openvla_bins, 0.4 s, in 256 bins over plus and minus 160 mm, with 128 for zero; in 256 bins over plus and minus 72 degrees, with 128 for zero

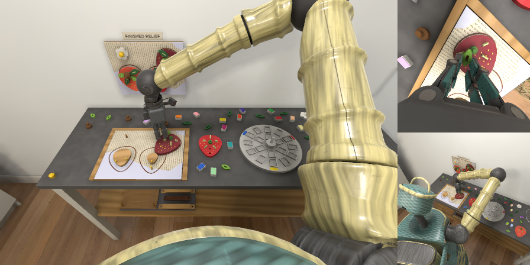R -158 0 762, 1 70 72, 32 68 -66, 18. Base. Head -22 46. Camera 610, 0 -69 -72

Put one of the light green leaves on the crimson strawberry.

127 132 126 128 128 128 27 128 128 128 128 128
